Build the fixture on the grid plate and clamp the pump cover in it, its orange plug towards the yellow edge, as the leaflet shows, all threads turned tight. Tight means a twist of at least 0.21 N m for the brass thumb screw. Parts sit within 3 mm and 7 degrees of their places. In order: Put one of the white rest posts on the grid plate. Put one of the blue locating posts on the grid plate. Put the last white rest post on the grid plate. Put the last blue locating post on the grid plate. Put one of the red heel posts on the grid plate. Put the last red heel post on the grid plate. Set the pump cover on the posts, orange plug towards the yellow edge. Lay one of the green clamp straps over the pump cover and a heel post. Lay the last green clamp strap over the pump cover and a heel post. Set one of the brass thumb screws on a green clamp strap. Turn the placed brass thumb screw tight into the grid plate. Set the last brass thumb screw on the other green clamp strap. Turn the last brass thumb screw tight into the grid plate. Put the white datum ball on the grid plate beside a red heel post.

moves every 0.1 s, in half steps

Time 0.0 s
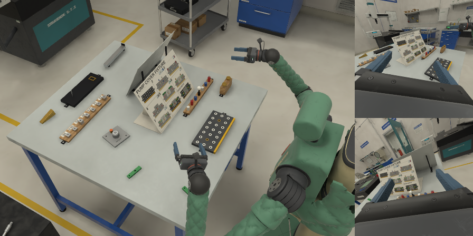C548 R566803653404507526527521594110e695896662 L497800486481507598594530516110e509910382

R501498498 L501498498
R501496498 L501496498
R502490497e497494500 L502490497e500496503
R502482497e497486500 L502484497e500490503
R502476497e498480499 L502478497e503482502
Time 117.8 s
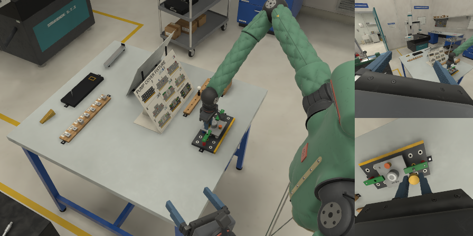C548 R525841546500600499444500417027e604710610 L495700364447507585582530549110e543811271

R503498500
hold
hold
hold
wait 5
R503500500
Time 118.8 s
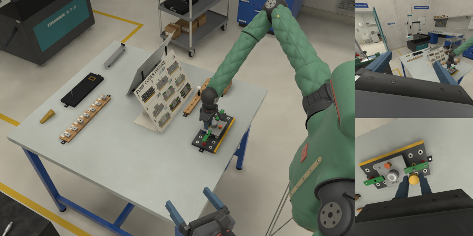C548 R525841546500600499444500417027e604710610 L495700364447507585582530549110e543811271

R503506500
R504508498e469490491
R502508497e461480488
R501506498e460478487
R503506500e463480486
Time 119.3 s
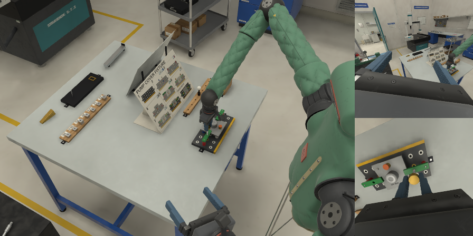C548 R525844546500600499444500417027e600708609 L494700364447507585582530549110e543810271

R502502497
hold
hold
R503496500
R503500500
R503510500
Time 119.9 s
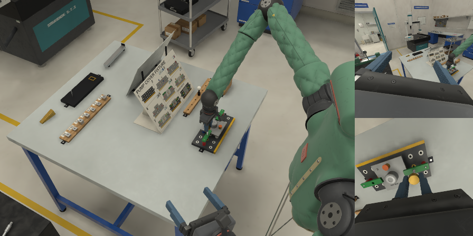C548 R526845546500600499444500417027e598707608 L495700364447507585582530549110e543810271

R503522500
R503530500
R502532501e447496484
R503524500e445486480
R501514498e449482481
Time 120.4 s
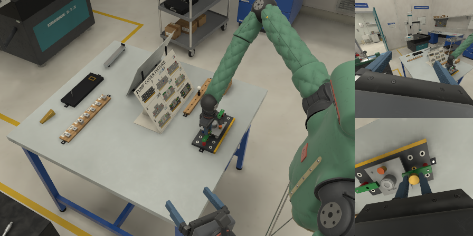C548 R525853547500600499444500417027e590706606 L494700364447507585582530549110e543810271

R502508497e463494486
R504506498e478502493
hold
hold
hold
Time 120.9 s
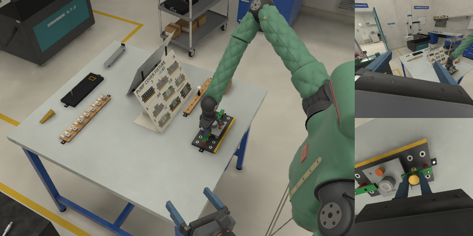C548 R525855546500600500444500417027e587706605 L495700364447507585582530549110e543810271

R504502498500500500500
hold
hold
R504502498500544500500
R502502497500586500500
R501502498500604500500
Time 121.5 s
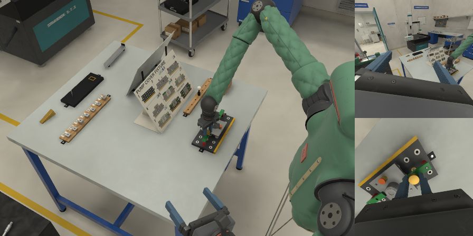C548 R525855546500600500416500446027e590708606 L495700364447507585582530549110e543811271

R501502498500606500500
R501502498500604500500
R501502498500606500500e513534510
R501502498500604500500e494512501
R501502498499600502500e479494494
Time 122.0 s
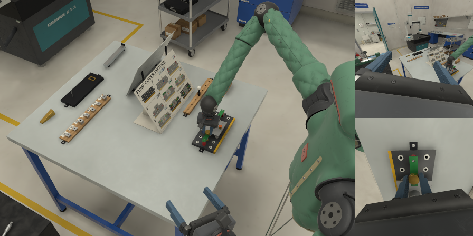C548 R525855546500600500404500530027e595715609 L495700364447507585582530549110e543811271

R501500498500600500500
R501500498500600500500e478494493
R503500500500602500500
R501500498500606500500
R503500500500604500500e484496495
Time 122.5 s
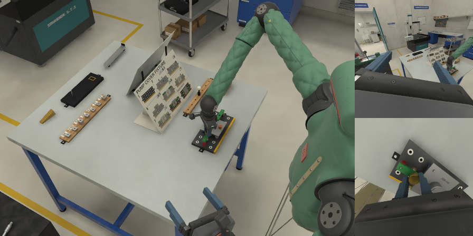C548 R525855546500600500477500597027e596716609 L494700364447507585582530549110e543811271

R503500500500600500500
R503500500500600500500e490504497
R503500500500600500500e478492493
R503500500500598500500
R503500500500602500500
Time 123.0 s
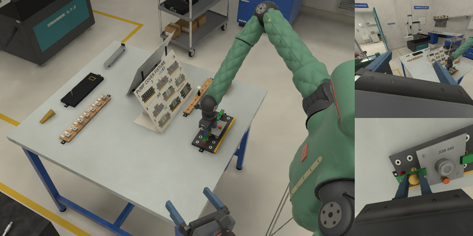C548 R525855547500600500564500577027e595714609 L495700364447507585582530549110e543810271

R503500500500600500500e482498494
R503500500500600500500
R503500500500598500500
R503500500500602500500e490504497
R504500501500602500500e476492492
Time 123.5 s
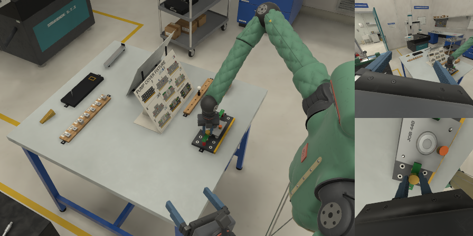C548 R525855547500600500600500494027e596716609 L495700364447507585582530549110e543811271

R503500500500602500500
R503500500500586500500
R503500500500550500500
hold
hold
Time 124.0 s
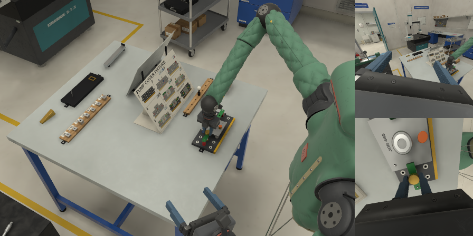C548 R525855547500600500585500447027e598717610 L495700364447507585582530549110e543811271

hold
R503500500500500500510
R503500500500500500509
hold
hold
R503496500500484500500
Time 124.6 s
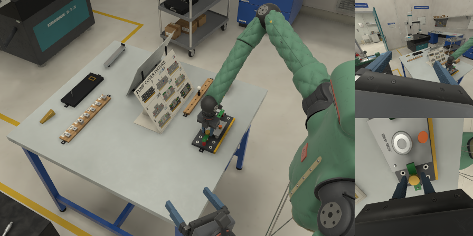C548 R525855547500600500586500448036e598717610 L494700364447507585582530549110e543811271

R503496500500440500500
R501496498500404500500
R500496497500392500500
R502496497502392501500
R501496498502390501500
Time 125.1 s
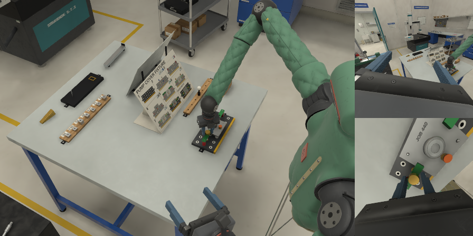C548 R525855547500600500597500526036e592711607 L494700364447507585582530549110e543810271

R503498500500390500500
R501496498500388500500
R504496498500392500500
R503496500500390500500e443460469
R501496498500392500500
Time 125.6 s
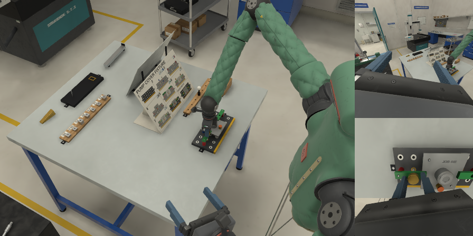C548 R525855547500600500517500598036e582701602 L495700364447507585582530549110e543810271

R501496498502390501500e438460462
R501496498502388501500
R504496498500390500500
R504498498500392500500e432462450
R503498500500388500500
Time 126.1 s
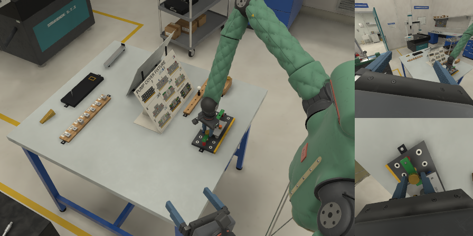C548 R525855547500600500424500565036e569690592 L495700364447507585582530549110e543811271

R501496498500390500500e422460435
R501496498500390500500
R503496500500390500500
R506498499501398498500e440480446
R504498498500402500500e461492465
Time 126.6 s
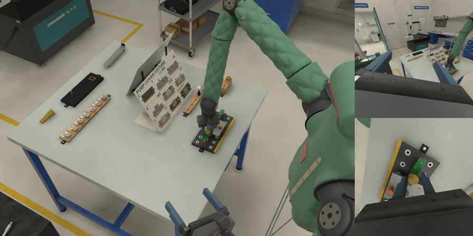C548 R525855546500600500404500471036e554680578 L494700364447507585582530549110e543810271

R504498501500404500500e476500482
R504498501500406500500e483502487
R504498501500406500500e485504491
R503500500500402500500e485504491
R501498498500422500500
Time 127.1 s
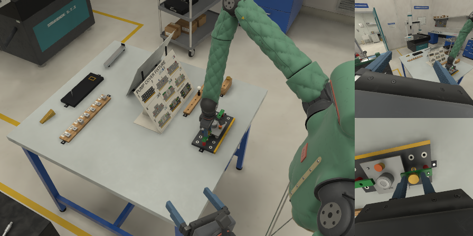C548 R525854546500600500455500411036e553680577 L495700364447507585582530549110e543810271

R504498498500458500500
hold
hold
R504498501500502500464
hold
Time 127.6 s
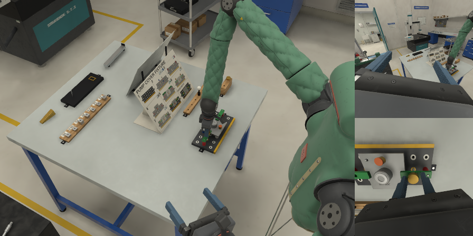C548 R525854546500600500472500404034e551679575 L495700364447507585582530549110e543810271

hold
hold
hold
hold
R504500498500520500500
R504500498500562500500
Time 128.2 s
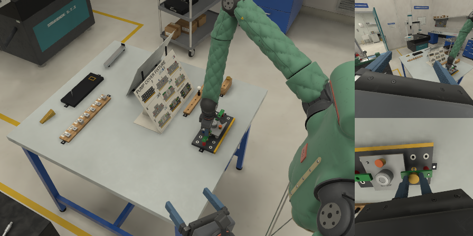C548 R525854547500600500461500408027e552679576 L494700364447507585582530549110e543810271

R504500498500596500500
R504500498499608502500e555548560
R502500497499612502500
R502500497499612502500
R502500497499610502500e547550541
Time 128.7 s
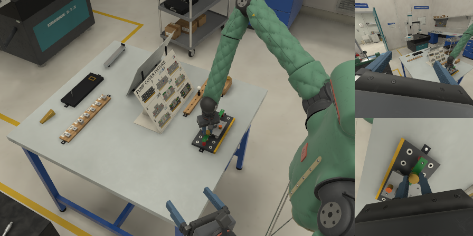C548 R525854547500600500404500473027e570690593 L495700364447507585582530549110e543811271

R502500497499612502500
R502500497499608502500
R502500497500610500500
R502500497500610500500
R502500497499608502500
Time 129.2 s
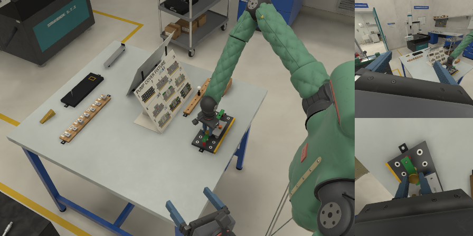C548 R525854547501600500434500575027e583702602 L495700364447507585582530548110e543810271

R501500498500610503500
R501500498502612501500e519538515
R501500498500610500500
R501500498500610500500
R501500498500610500500
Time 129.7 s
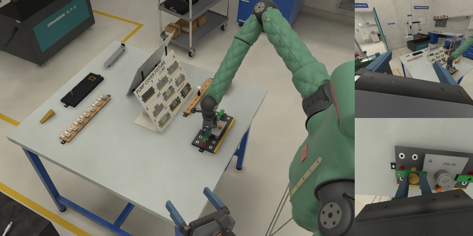C548 R525855547500600500530500595027e593712607 L495700364447507585582530549110e543810271

R501500498500612500500
R501500498502610501500
R501500498502610501500
R501500498500610500500
R501500498500610500500
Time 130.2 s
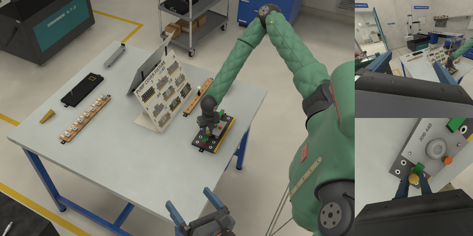C548 R525855546500600500597500524027e599719610 L495700364447507585582530549110e543811271

R501500498500588500500
R501500498500546500500
hold
hold
R503500500500500500510
R503500500500500500509
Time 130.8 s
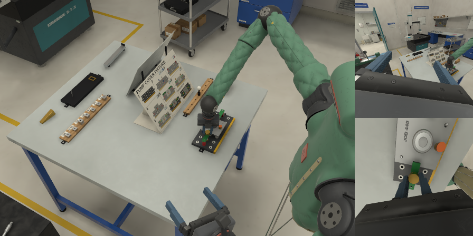C548 R525855546500600500600500494027e600721611 L495700364447507585582530549110e543811271

hold
hold
R501498498500496500500
R501496498500460500500
R503496500500418500500
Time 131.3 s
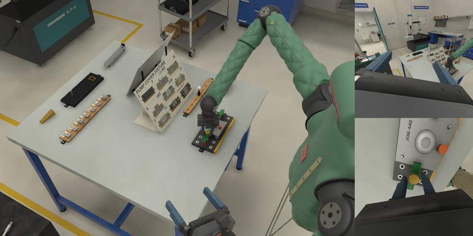C548 R525855546500600500600500506036e599720610 L495700364447507585582530549110e543810271

R502496497500400500500e445450480
R502496497500398500500e432438473
R501496498502398501500
R503498500500396500500
R503496500500390500500
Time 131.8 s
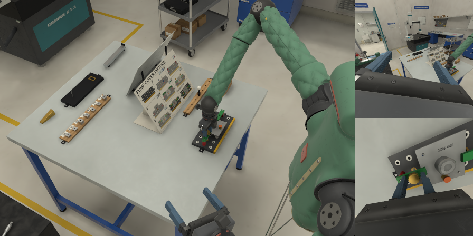C548 R525855546500600500552500586036e589708606 L494700364447507585582530549110e543811271

R503496500500392500500e445458473
R501496498500390500500
R501496498500392500500
R504498498500392500500
R503498500500390500500e439460461
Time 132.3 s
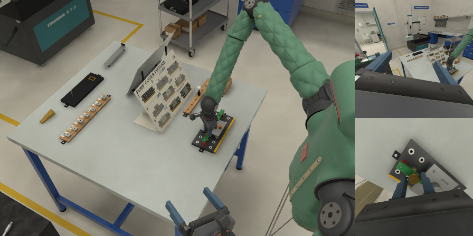C548 R525855546500600500454500589036e578698599 L495700364447507585582530549110e543811271

R501496498500396500500e450470467
R501496498500404500500
R504498501500402500500
R503498500500396500500
R501498498500394500500e430464446
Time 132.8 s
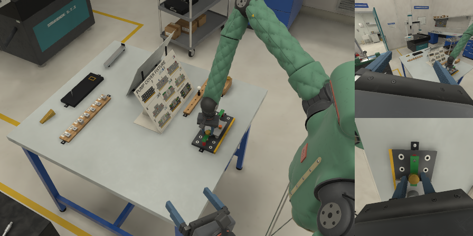C548 R525855546500600500401500514036e567689591 L495700364447507585582530549110e543810271

R501496498500392500500e422460435
R501496498500394500500
R504498498500402500500
R506498499500404500500e455488460
R504498501500408500500e483502489
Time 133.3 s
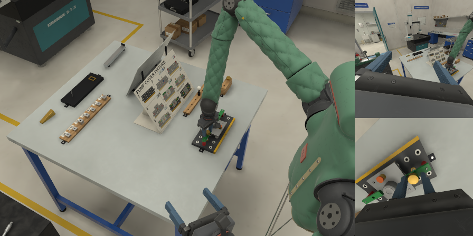C548 R525855546500600500427500432036e554681578 L494700364447507585582530549110e543810271

R504498501500410500500e478500483
R504498501500436500500
R504498501500476500500
hold
R501500498500500500464
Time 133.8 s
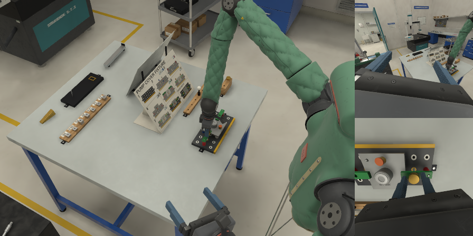C548 R525855547500600500472500404036e552680576 L494700364447507585582530549110e543810271

hold
hold
R504498498
R504498498500504500500
R504498498500538500500
